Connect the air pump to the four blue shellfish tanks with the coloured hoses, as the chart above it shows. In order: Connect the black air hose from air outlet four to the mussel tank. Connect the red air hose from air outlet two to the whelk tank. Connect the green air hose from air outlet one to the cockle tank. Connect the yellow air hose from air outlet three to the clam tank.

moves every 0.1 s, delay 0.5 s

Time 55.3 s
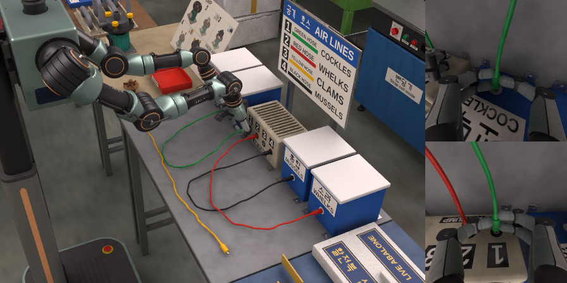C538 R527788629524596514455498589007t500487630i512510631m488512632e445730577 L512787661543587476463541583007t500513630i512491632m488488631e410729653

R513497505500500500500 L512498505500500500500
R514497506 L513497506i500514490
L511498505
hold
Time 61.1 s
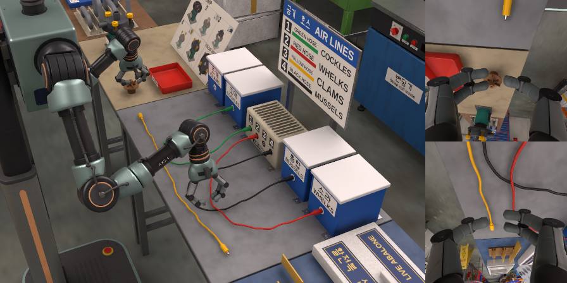C538 R497780528519595475588495548023t500479629i512519631m488519630e424740494 L421773687496595529409508460022t500520629i512481630m488481631e362752633

hold
hold
R498498502500500500500
hold
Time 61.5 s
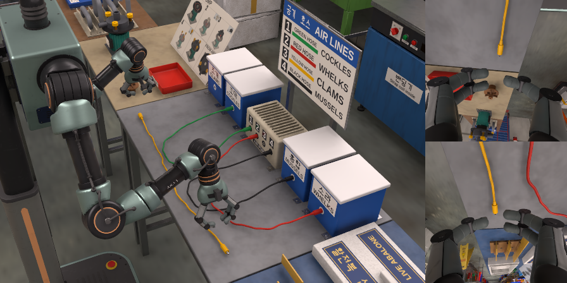C538 R505781505518595476588495548023t500479629i512519631m488519630e431740474 L429772664496595531409509460022t500520629i512481630m488481631e370752613

hold
hold
hold
hold
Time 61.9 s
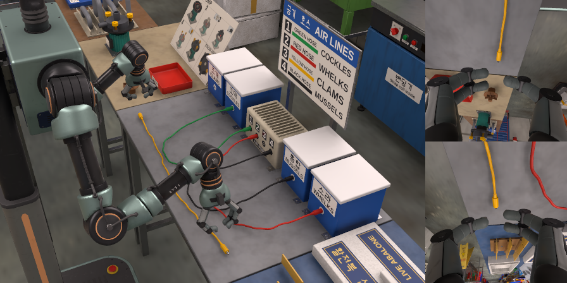C538 R505780504519595476588495548023t500480629i512519631m488519630e432740471 L430773663496595530409508460022t500520629i512481630m488481631e370753611

hold
R499499500
R499503499 L499504500
R500510499 L499514501
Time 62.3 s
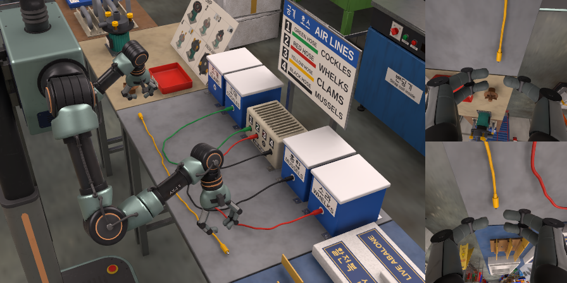C538 R506781502518596477588495548023t500479629i512519631m488519630e432739470 L430772662496595530409509460022t500520629i512481630m488481631e371752610

R500517500 L498524502500501501500
R500520500500499500500 L498529503499502501500
R500521500 L498529504499501501500
R500521500 L497529504499501501500
